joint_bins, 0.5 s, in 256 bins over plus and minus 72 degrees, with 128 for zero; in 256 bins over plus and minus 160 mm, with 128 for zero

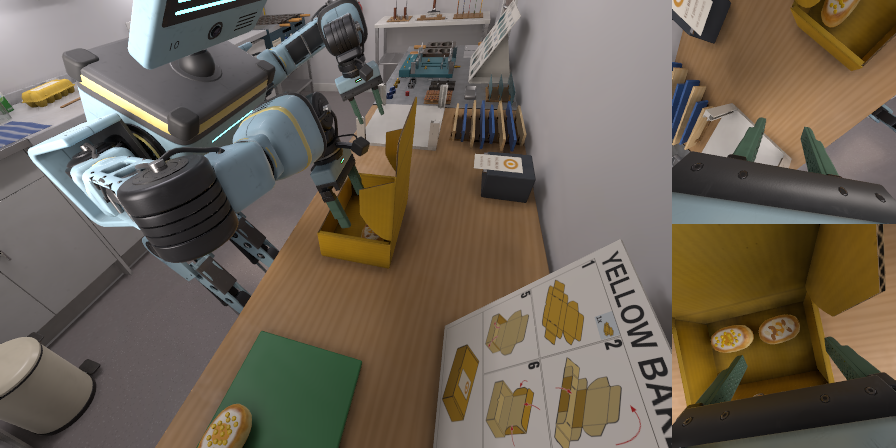R joints 132 25 -96 118 80 -86 93, 467 -58 114, 36 0 -93, 2 -100 1, 108. L joints 150 56 -101 131 95 -93 8, 426 255 184, 28 13 -95, -85 -42 -31, 50. Torso joints 381. Base. Camera 645 -554 533, -31 68 -67, 94 33 -9

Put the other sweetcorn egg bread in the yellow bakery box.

131 168 126 149 128 129 111 251 129 128 128 128 128 128 128 115 127 128 128 128
